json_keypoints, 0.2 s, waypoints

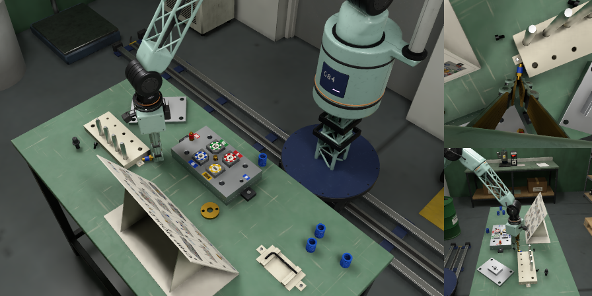R 878 -167 23, 0 0 -100, -51 -86 0, 8. Base. Camera 1390 741 1198, -44 -50 -75, -74 67 -1
{"arm": {"points": [878.1, -167.5, 143.1, 885.1, -155.1, 23.2, 870.9, -178.9, 23.1]}, "base": [0.0, 0.0, 0.000]}

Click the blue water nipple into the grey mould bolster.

{"arm": {"points": [878.0, -167.5, 161.6, 883.3, -158.2, 41.7, 872.9, -175.8, 41.6]}, "base": [0.0, -0.1, 0.000]}
